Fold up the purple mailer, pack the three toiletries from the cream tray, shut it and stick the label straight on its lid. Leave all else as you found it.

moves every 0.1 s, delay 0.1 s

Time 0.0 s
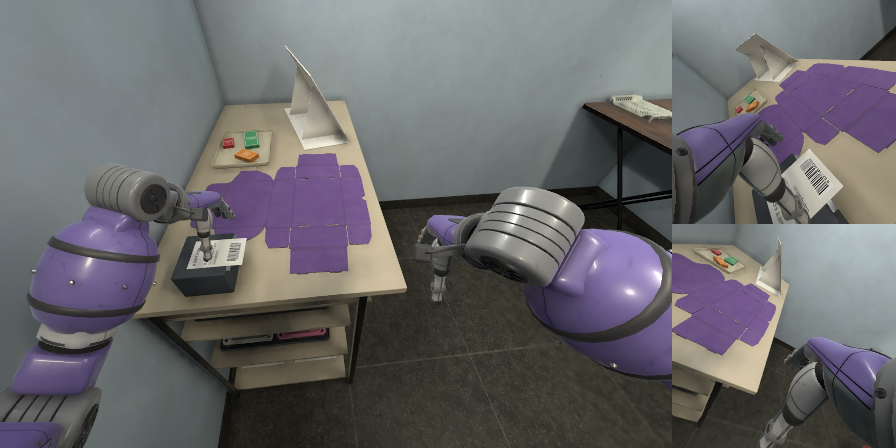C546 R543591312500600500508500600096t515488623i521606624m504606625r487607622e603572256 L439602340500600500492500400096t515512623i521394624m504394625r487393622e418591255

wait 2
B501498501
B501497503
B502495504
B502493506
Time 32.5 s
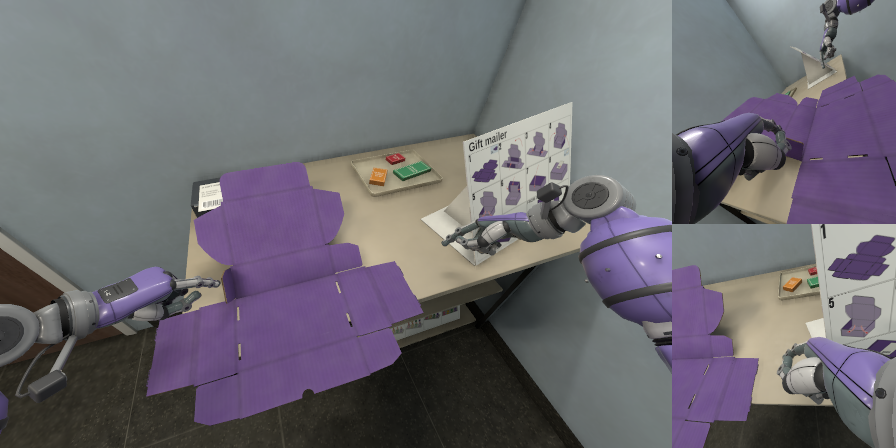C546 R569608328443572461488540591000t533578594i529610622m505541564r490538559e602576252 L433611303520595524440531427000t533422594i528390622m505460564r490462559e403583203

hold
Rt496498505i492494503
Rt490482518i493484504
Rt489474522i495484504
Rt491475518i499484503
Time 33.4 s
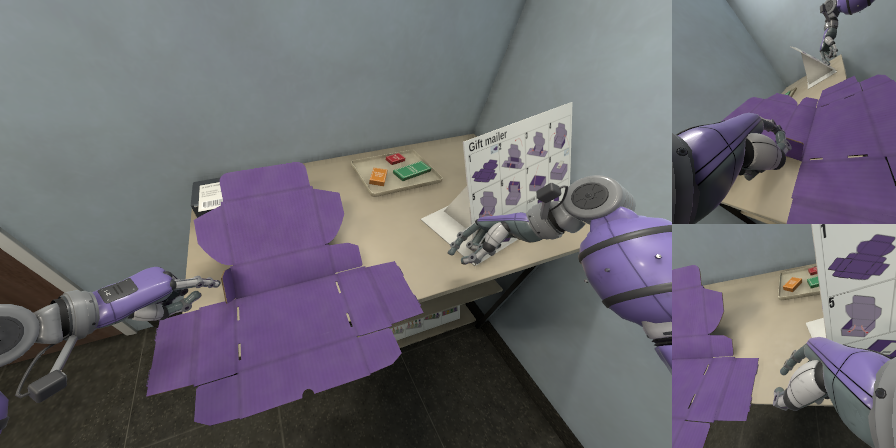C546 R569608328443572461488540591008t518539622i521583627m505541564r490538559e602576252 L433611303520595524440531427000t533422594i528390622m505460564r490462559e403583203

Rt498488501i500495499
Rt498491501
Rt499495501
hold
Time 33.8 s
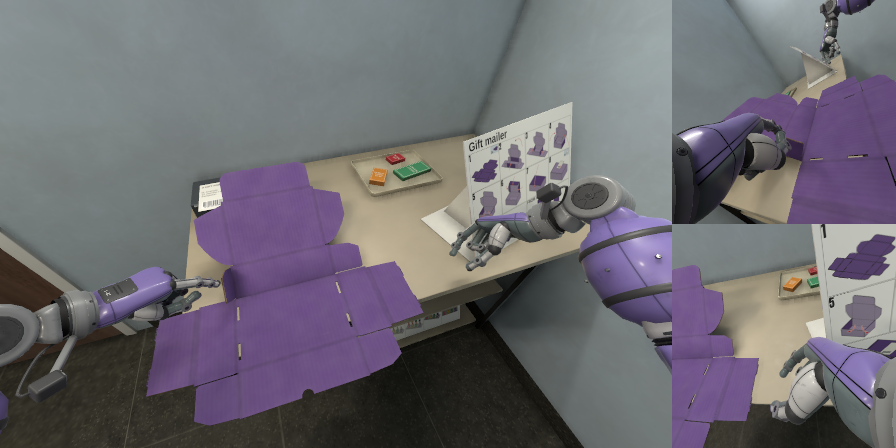C546 R569608328443572461488540591020t515524624i521578626m505541564r490538559e602576252 L433611303520595524440531427000t533422594i528390622m505460564r490462559e403583203

hold
hold
hold
R500499500
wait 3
Lt492510512i493515504
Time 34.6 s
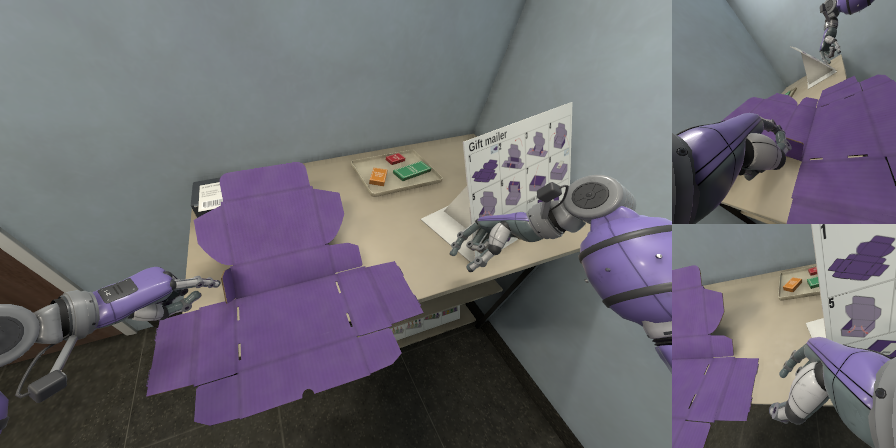C546 R569607328443572461488540591022t515522625i521577626m505541564r490538559e602576252 L433611303520595524440531427000t533422594i528390622m505460564r490462559e403583203

Lt489525522i493516504
Lt489525520i495515503
Lt492527516i498509501
Lt495529511i499506500
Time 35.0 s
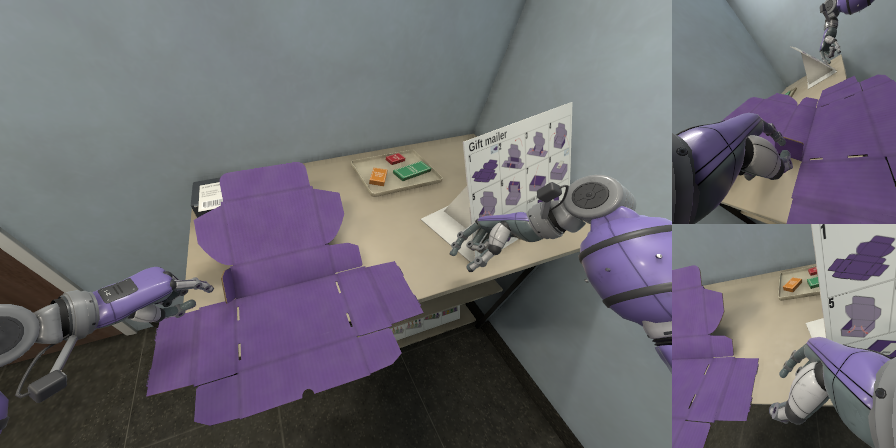C546 R569607328443572461488540591022t515522625i521577626m505541564r490538559e602576252 L433611303520595524440531427000t522445615i522407626m505460564r490462559e403583203

Lt496527508
Lt497524504
Lt497523501
Lt497521499
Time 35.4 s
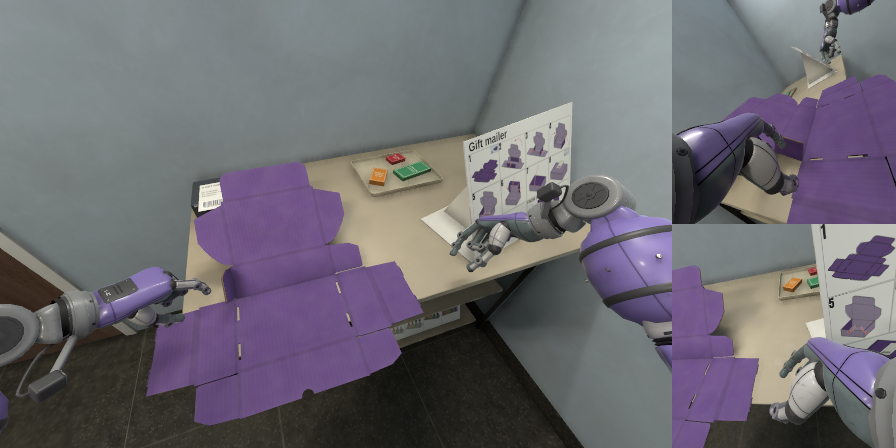C546 R569607328443572461488540591022t515522625i521577626m505541564r490538559e602576252 L433611303520595524440531427026t517477625i521412625m505460564r490462559e403583203

hold
hold
B499499504
B496497515
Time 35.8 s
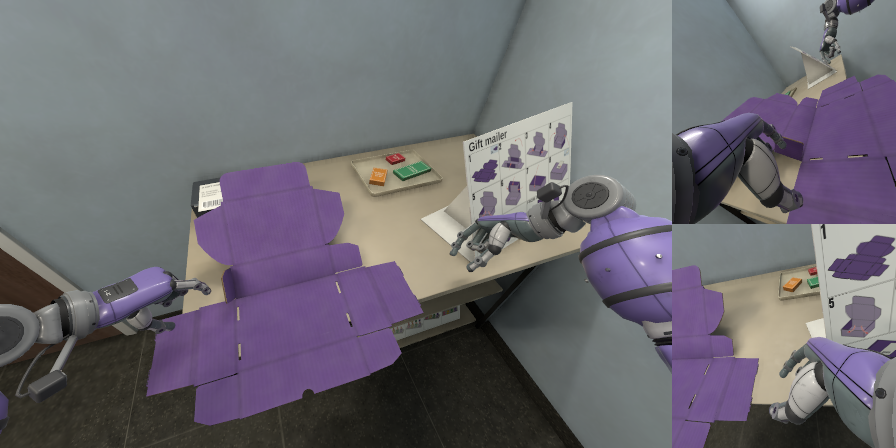C546 R569607328443572461488540591022t515522625i521577626m505541564r490538559e602576252 L433611303520595524440531426043t515494624i521412625m505460564r490462559e403583203

R500500499 L500500500 B491493531
B487490547
B484487558
B482485566
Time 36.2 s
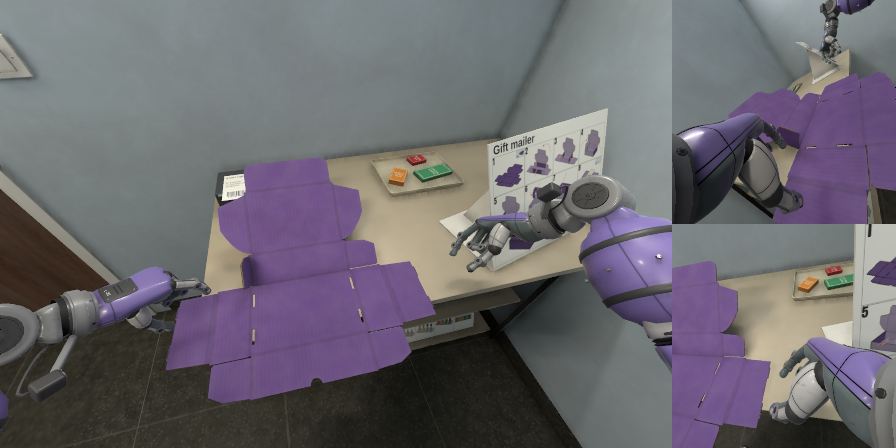C546 R569607328443572461488540591022t515522625i521577626m505541564r490538559e603576250 L433611303520595524440531427044t515494624i521412625m505460564r490462559e402583206

B482484570
B482485569
B484486562
B487489551
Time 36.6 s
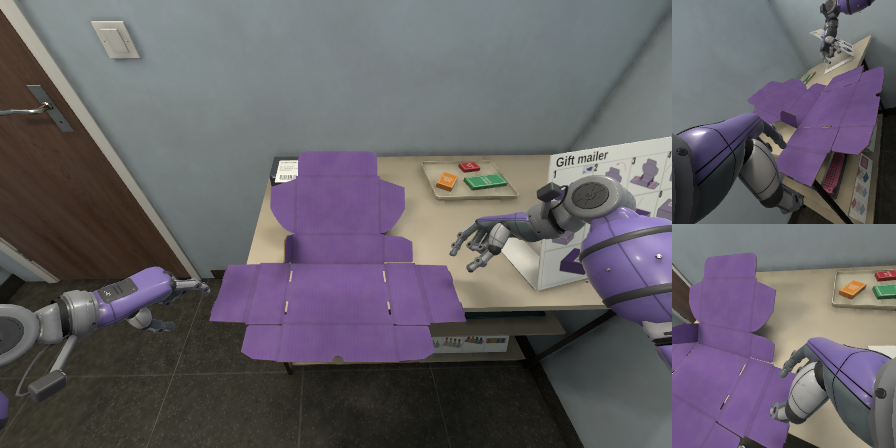C546 R569607328443572461488540591022t515522625i521577626m505541564r490538559e602576251 L433611303520595524440531427044t515494624i521412625m505460564r490462559e402583206

B490492539
B494495523
hold
hold
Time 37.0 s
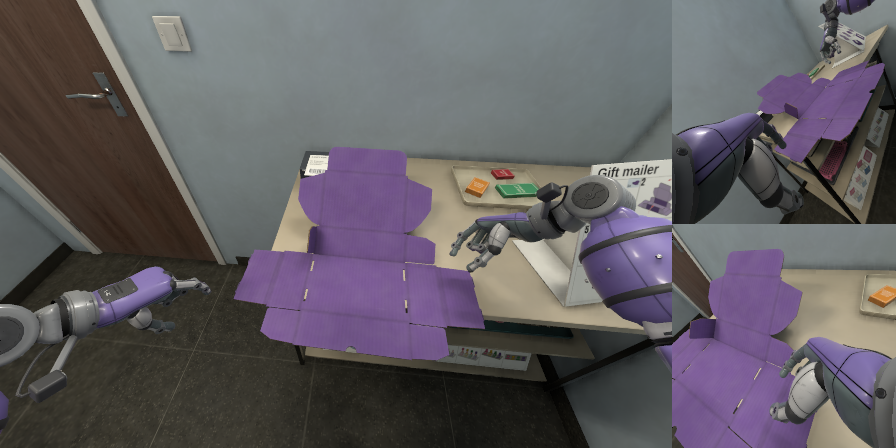C546 R569607328443572461488540591022t515522625i521577626m505541564r490538559e602576252 L433611303520595524440531427044t515494624i521412625m505460564r490462559e403583203

hold
hold
hold
hold
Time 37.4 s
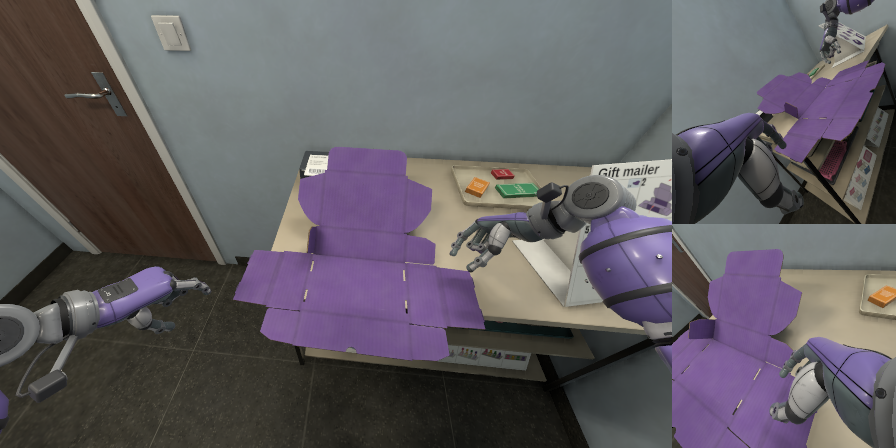C546 R569607328443572461488540591022t515522625i521577626m505541564r490538559e602576252 L433611303520595524440531427044t515494624i521412625m505460564r490462559e403583203

hold
R504511518496503501500 L519504509498501502500
R507521535492506503500 L538507517496503504500
R506522539492506503500 L541507520496503504500
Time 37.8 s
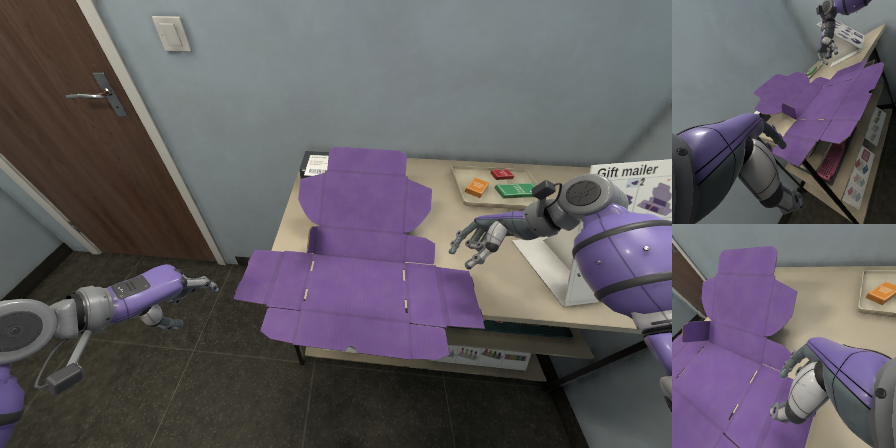C546 R570610333441570460490544589022t515522625i521577626m505541564r490538559e601576255 L438612305518596522438528427044t515494624i521412625m505460564r490462559e403584206

R506520534493506502500 L535506517497502503500e508513530
R502517527494505501500 L533505514497502503500e512514529
R489517519497503500500 L539506516497503503500e516516535
R477517513 L544507520496503503500e521517540
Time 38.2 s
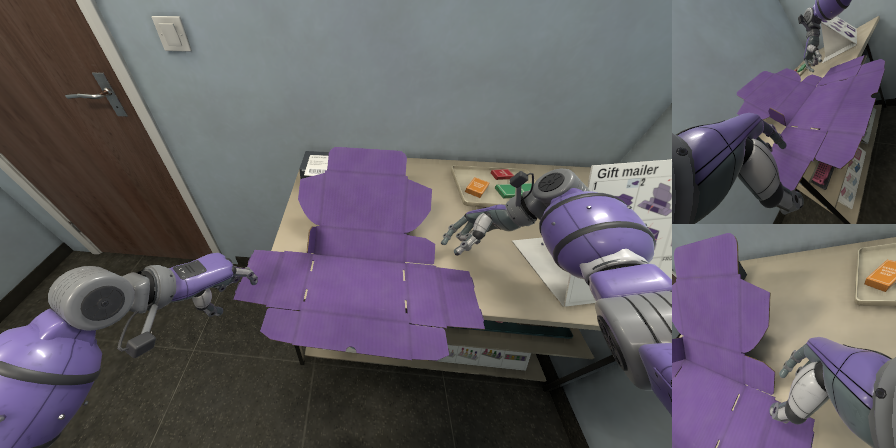C546 R571618347435563457495553585022t515522625i521577626m505541564r490538559e589568273 L454616312513598516434520428044t515494624i521412625m505460564r490462559e405589220

R474513506 L545507520496503504500e526516542
R476507502 L547507521496503504500e531514542
R486504500 L547508520496503504500e534511541
L546507520496503504500e535507539
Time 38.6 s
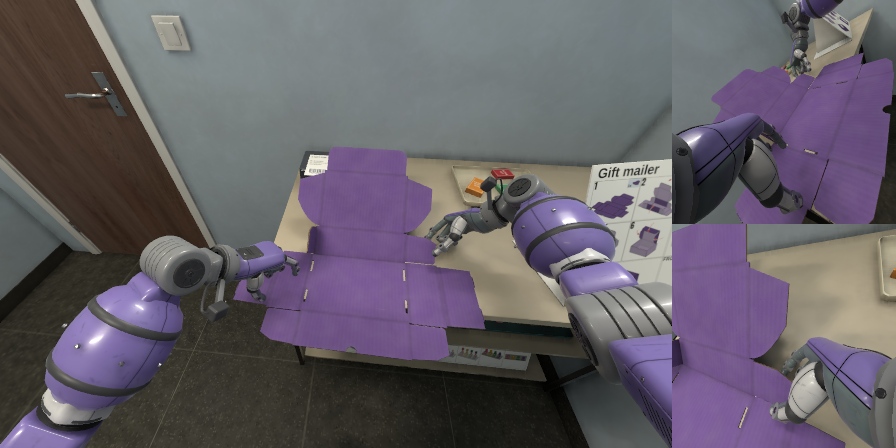C546 R560623348435563458496553585022t515522625i521577626m505541564r490538559e583570275 L474619321508599508430512430044t515494624i521412625m505460564r490462559e416596238

L546508520496503504500e537504537
R500500500 L544509520496503504500e537501534
L539515517497503504500
L530520513498503503500
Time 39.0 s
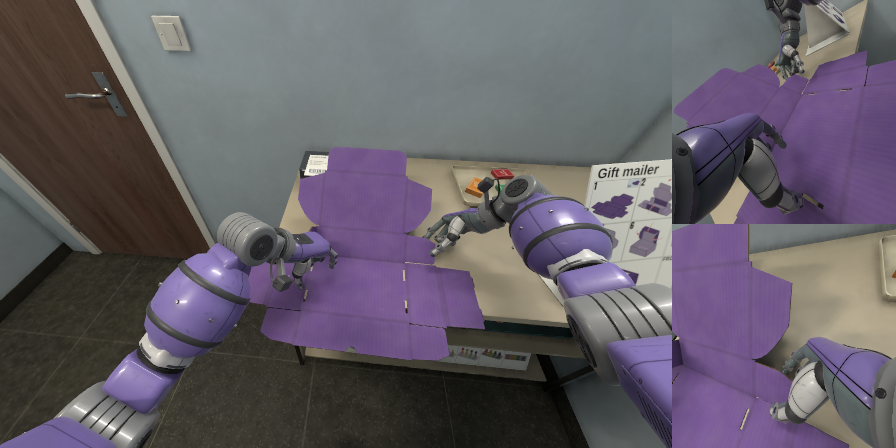C546 R560623349435563458496553585022t515522625i521577626m505541564r490538559e583570275 L493623330502600502426502433044t515494624i521412625m505460564r490462559e432598254

L517521507
L504517502
L499513499
Lt501499501i500496500
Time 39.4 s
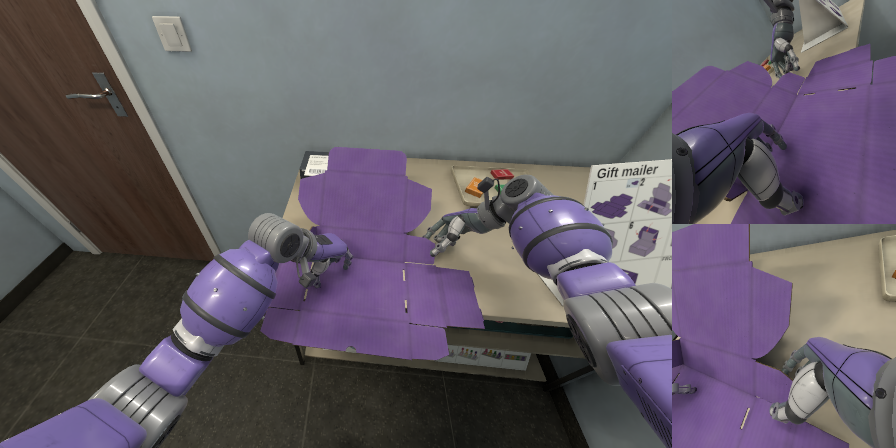C546 R560623349435563458496552585022t515522625i521577626m505541564r490538559e583570276 L499629333500600501425501434043t515495624i521414625m505460564r490462559e439598260

Lt501498502i501495500
L497513498i501492500
Lt501496502i501491500
Lt502495501
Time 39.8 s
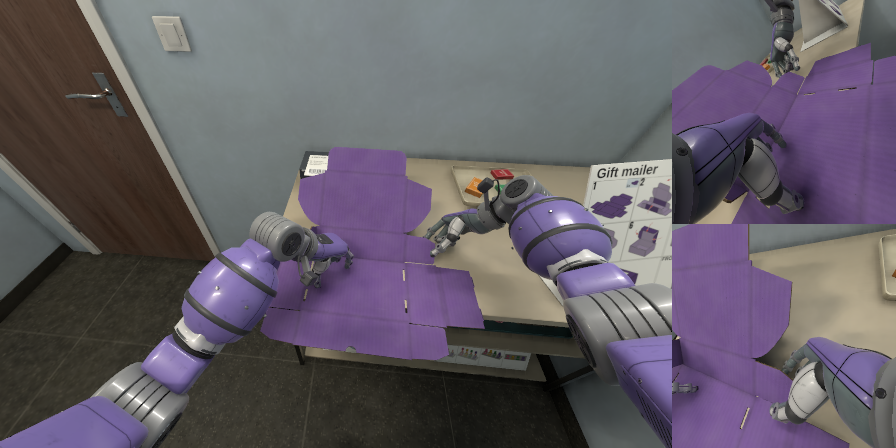C546 R560623349435563458496553585022t515522625i521577626m505541564r490538559e583570276 L499628333500600500425500434046t515495625i521410625m505460564r490462559e440598260

R500500503 Lt502495500i500497500
Lt500500498i499507500
Lt502500499i499509500
Lt503500499
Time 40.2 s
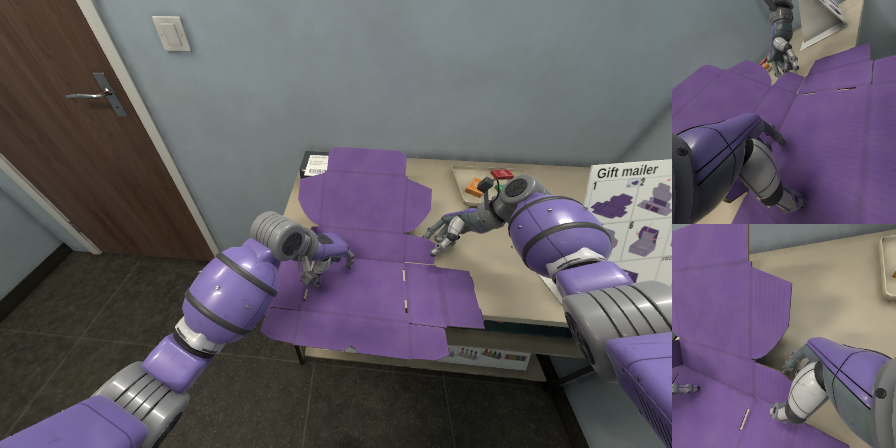C546 R560623349435563458496553585022t515522625i521577626m505541564r490538559e583570276 L500628333500600500425500434048t514497624i521407625m505460564r490462559e440598260

Lt505498500
Rt500502500i500499500 Lt506498500
Rt500517500i500492501 Lt506498500
Rt502527494i501484497 Lt507499500
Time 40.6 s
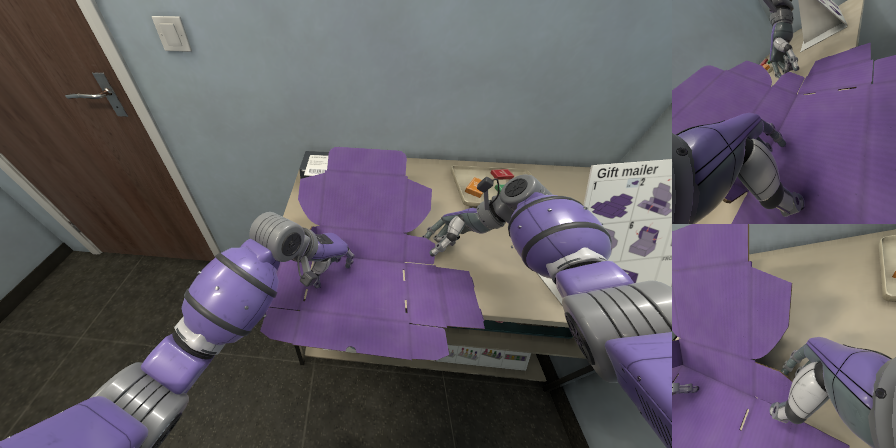C546 R560623349435563458496553585020t515523625i521577626m505541564r490538559e583570276 L500629333500600501424500434047t515496624i521408625m505460564r490462559e440598260

Rt503529492i501484497
Rt504522492i500484496
Rt503515494i499485494
Rt505521489i499485494
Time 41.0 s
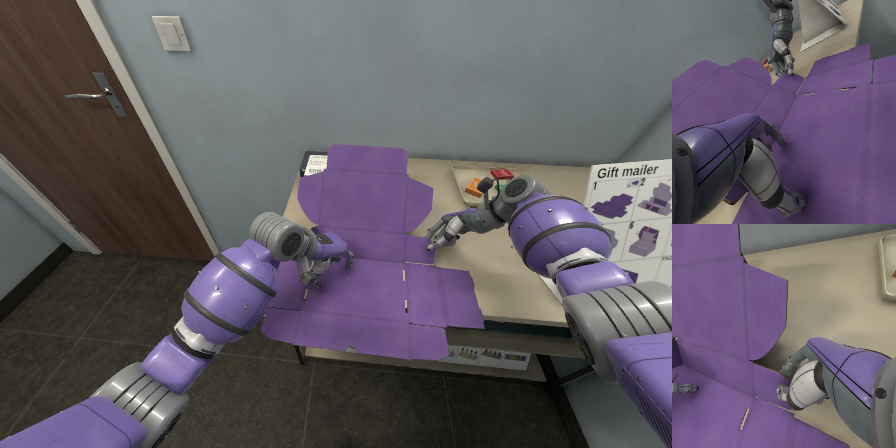C546 R560623349435563458496553585000t517549620i522563624m505541564r490538559e583570276 L499628333500600501424500435047t516496624i522408625m505460564r490462559e439597260

Rt506527484
Rt506529480
Ri498484494
Rt504525482i498482493
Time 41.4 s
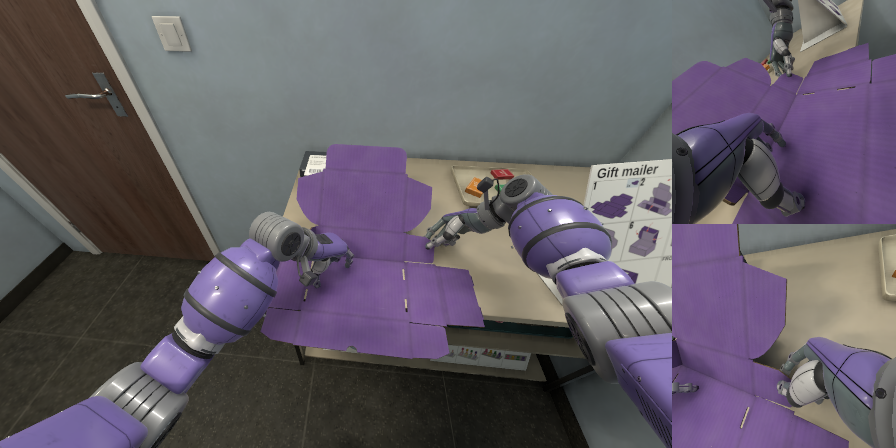C546 R560623349435563458496553585000t519554619i523566624m505541564r490538559e583570276 L499629334500600501424500435047t516496624i521408625m505460564r490462559e439597260

Rt503523483i498480493
hold
hold
R500497499504498499500
R499492496511494497500
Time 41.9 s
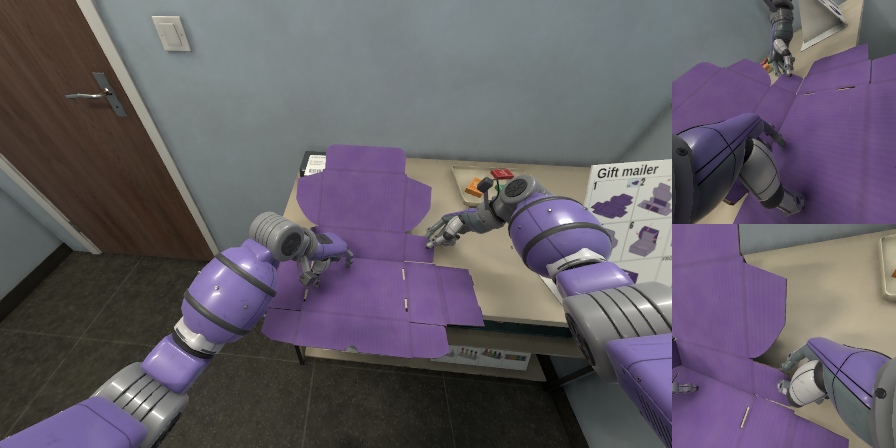C546 R560623349435563458496553585000t519554618i525567624m505541564r490538559e583570276 L499628334500600501424500435047t517496624i521408625m505460564r490462559e439597260

R499490491516493496500
R499491487518494497500
R499493484518495499500 L498513496499499500500
R498495483518496500500
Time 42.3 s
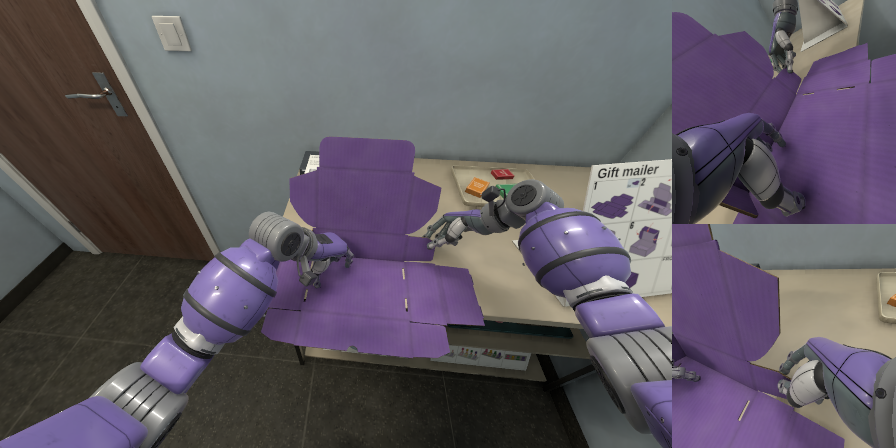C546 R560621345442575468492534594000t518554618i525566624m505541564r490538559e590578264 L499628333500600501424501435047t517496624i521408625m505460564r490462559e439597260

R498496490515493500500
R499496501510487499500 Lt502498500
R498497511507483497500
R497498515505481496500
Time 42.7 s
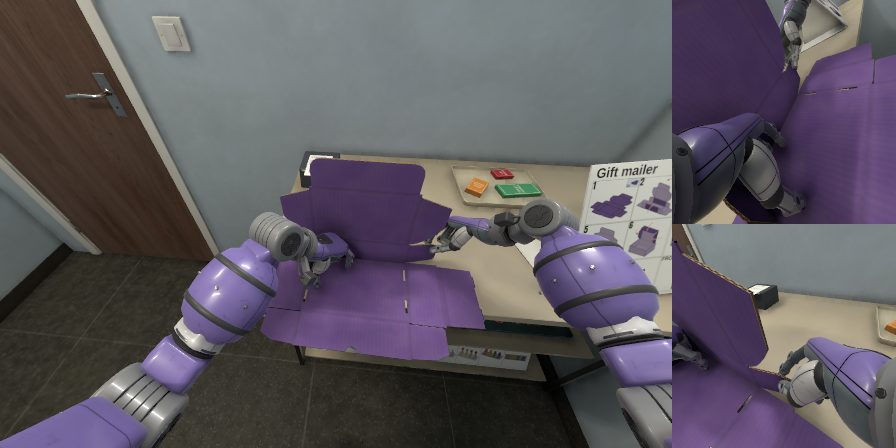C546 R559619342446582479481513597000t518554618i525566624m505541564r490538559e593582255 L500628334501600501424501435048t517497624i522409625m505460564r490462559e439598260

R496498515505481496500
R495498515505481497500
R494498514505482497500 Lt503498500
R493498514506481497500
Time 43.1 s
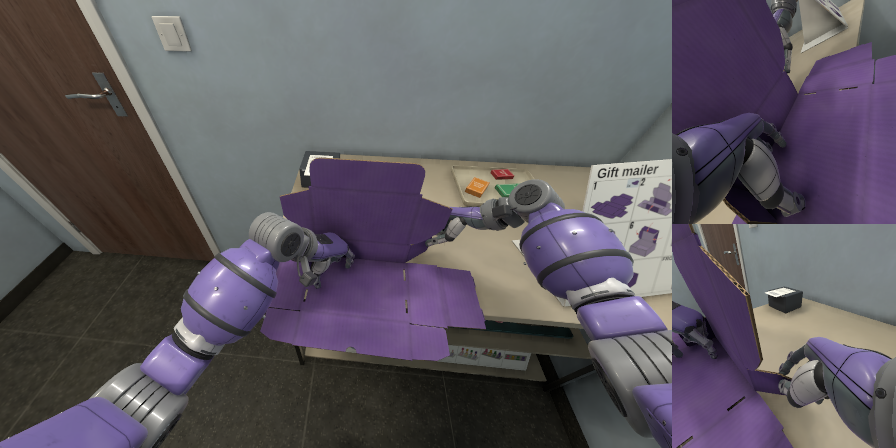C546 R558619348457586472456507590000t517555618i525566624m505541564r490538559e588576267 L500628333501600501425501434047t516497624i522409625m505460564r490462559e439598260

R495498510505486497500
R498498506
hold
R501499501 L497513496
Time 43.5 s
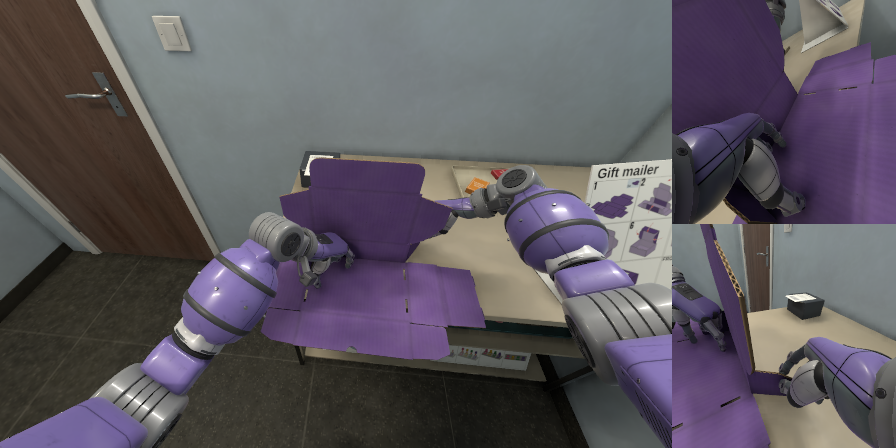C546 R556619351466589470440504580000t517556617i525566624m505541563r490538559e583570276 L500628333501600501425501434047t517497624i522409625m505460564r490462559e440598260

hold
Rt505517488i497484495
Rt498484506i501511500
Rt497475508i501516502
Rt496469509i500516502
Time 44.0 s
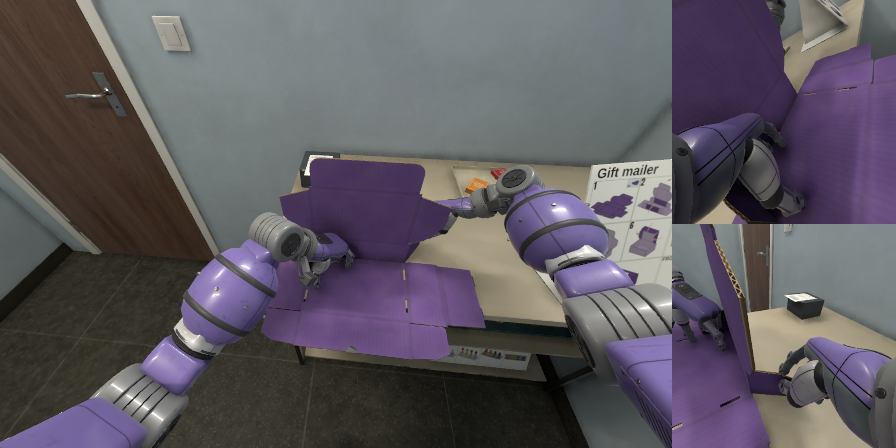C546 R556619351466589470440504580000t517554618i526566624m505541563r490538559e583571276 L500628333500600501425501434047t516496624i521409625m505460564r490462559e439598260

R499503500t498481505i502516500 Lt502499500
Rt500503500i502513499
Rt502515497i499510499 Lt503499500
Rt502515496i496505500
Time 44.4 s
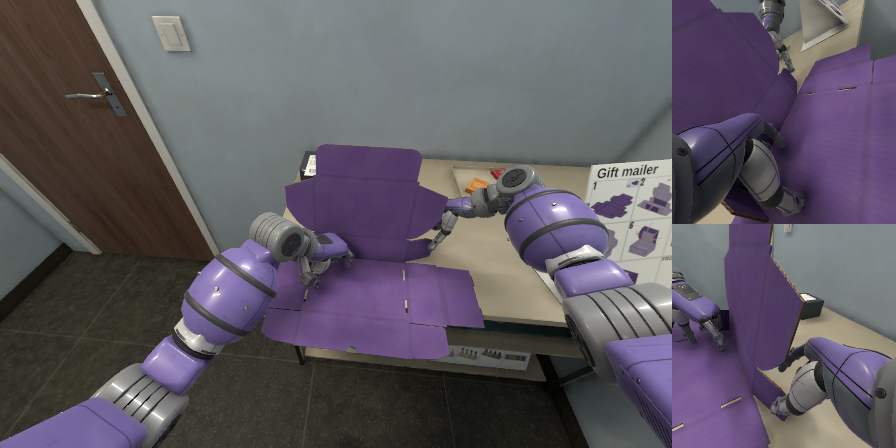C546 R556619352466589470440503580022t514527627i527588625m505541564r490538559e583570276 L500629333500600501425501434046t516496624i521410625m505460564r490462559e440598260

Rt502517495i495501500 Lt504499500
Rt502518494i497500500 Lt505499500
Rt503520492
Rt503517493
